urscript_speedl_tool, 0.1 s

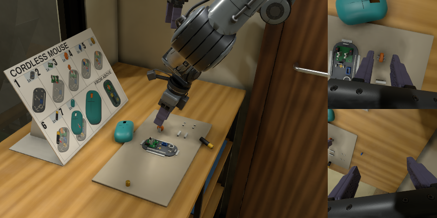R 48 360 1237, -8 99 -11, -18 9 98, 94. L 23 587 934, -32 94 13, 39 0 92, 35. Base. Camera 646, 3 51 86, 100 -5 0

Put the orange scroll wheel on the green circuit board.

speedl(in_tool([0.000, 0.000, 0.000, 0.00, 0.00, 0.00]), a=5) # right
rq_move(0) # right
speedl(in_tool([-0.007, 0.000, 0.019, 0.00, 0.00, 0.00]), a=5) # left
rq_move(160) # left
set_base([0.000, 0.000, 0.00])
